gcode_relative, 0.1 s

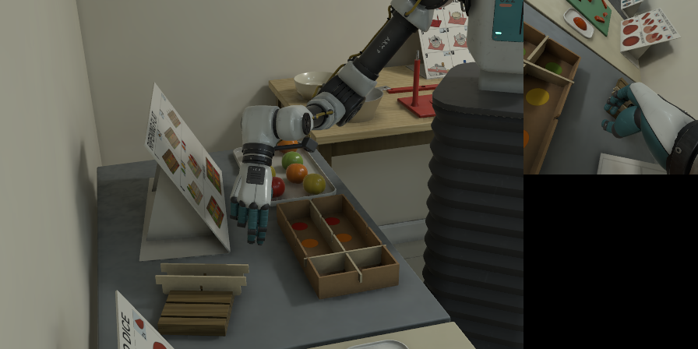R 494 -407 80, 8 -11 -99, 93 37 3, 18, tips 15 30 125, 24 63 126, 6 63 125, -10 40 66, -21 39 60. Base. Camera 1536 134 749, -81 -41 -42, -43 90 -5

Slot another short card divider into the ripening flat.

G91 G1 X19.1 Y-8.0 Z0.1 A1.3 B1.0 C-0.3 S17.7
